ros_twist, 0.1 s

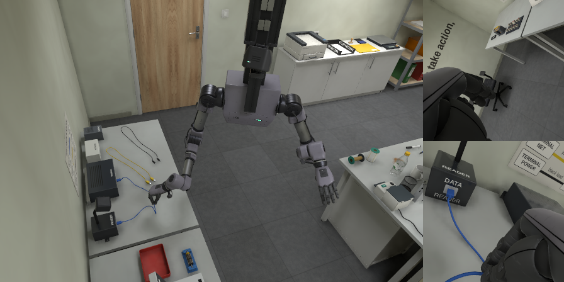R 342 -486 86, 11 -12 -99, -4 -99 12, 0, tips 15 40 126, 21 52 126, 5 51 127, -12 43 56, -28 40 50. L 416 402 427, 14 41 -90, -99 3 -14, 96, tips 15 12 123, 26 -105 124, 5 -106 125, -16 -106 122, -40 -102 103. Base. Camera 1417 -109 1535, -76 -5 -65, -11 99 6

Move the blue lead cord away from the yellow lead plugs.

right_twist: {linear: {x: 0.030, y: 0.023, z: -0.147}, angular: {x: 0.09, y: 0.10, z: 0.16}}
right_gripper: {position: 0.000}
right_thumb: {thumb_x: 0.000, thumb_y: 0.000, thumb_z: 0.000}
right_index: {index_x: 0.000, index_y: 0.000, index_z: 0.000}
right_middle: {middle_x: 0.000, middle_y: 0.000, middle_z: 0.000}
right_ring: {ring_x: 0.000, ring_y: 0.000, ring_z: 0.000}
right_little: {little_x: 0.000, little_y: 0.000, little_z: 0.000}
left_twist: {linear: {x: 0.000, y: 0.000, z: 0.000}, angular: {x: 0.00, y: 0.00, z: 0.00}}
left_gripper: {position: 0.096}
left_thumb: {thumb_x: 0.000, thumb_y: 0.000, thumb_z: 0.000}
left_index: {index_x: 0.000, index_y: 0.000, index_z: 0.000}
left_middle: {middle_x: 0.000, middle_y: 0.000, middle_z: 0.000}
left_ring: {ring_x: 0.000, ring_y: 0.000, ring_z: 0.000}
left_little: {little_x: 0.000, little_y: 0.000, little_z: 0.000}
cmd_vel: {linear: {x: 0.000, y: 0.000}, angular: {z: 0.00}}
